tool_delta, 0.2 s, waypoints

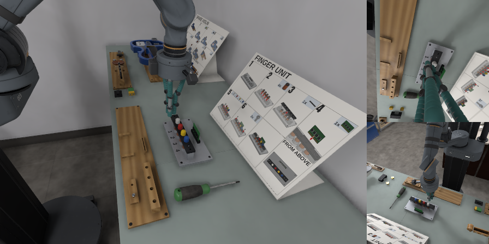R -12 389 541, -1 100 -1, 19 1 98, 8. Base. Camera 493, 5 62 78, 100 -8 0

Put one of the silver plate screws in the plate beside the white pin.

R494534515499498476492 B500500500
